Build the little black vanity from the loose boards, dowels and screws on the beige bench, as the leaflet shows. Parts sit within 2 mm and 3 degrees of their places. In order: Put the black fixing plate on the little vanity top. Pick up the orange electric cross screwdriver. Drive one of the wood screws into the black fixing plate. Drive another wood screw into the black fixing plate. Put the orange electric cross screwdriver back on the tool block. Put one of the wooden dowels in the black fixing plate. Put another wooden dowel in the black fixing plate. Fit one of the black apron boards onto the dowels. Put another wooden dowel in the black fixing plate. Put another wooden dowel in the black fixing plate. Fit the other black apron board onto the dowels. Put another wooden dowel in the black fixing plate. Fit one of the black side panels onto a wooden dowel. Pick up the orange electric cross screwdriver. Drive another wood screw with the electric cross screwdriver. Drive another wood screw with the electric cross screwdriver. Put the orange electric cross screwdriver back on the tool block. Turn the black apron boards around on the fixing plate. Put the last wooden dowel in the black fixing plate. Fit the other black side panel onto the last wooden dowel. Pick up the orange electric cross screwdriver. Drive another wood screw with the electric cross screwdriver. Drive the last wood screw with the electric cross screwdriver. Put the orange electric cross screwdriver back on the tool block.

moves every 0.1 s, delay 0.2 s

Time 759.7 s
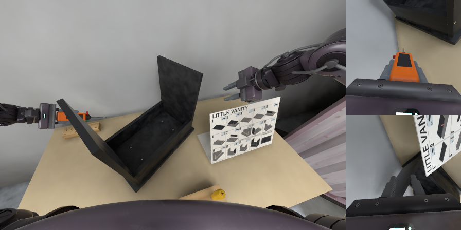C551 R561584348460579547498550413036e631550258 L381619346561564546496560420042e374564247 E500550

L502498502499505505500
L502498502499505505500
L502498504498505507500e504495519
L501498505497506509500e504486521
L500497506498507509500e504482523
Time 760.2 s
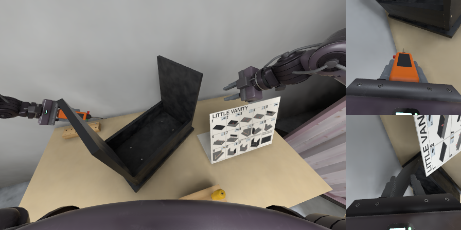C551 R561584348460579547498550413036e631550258 L381619348558572538483557420042e376566255 E500550

L500496507498507509500e506481523
L499497507497508511500e510481525
L498497508496510513500e513477531
L498497510496511515500e518476533
L496495513496513518500e523476537
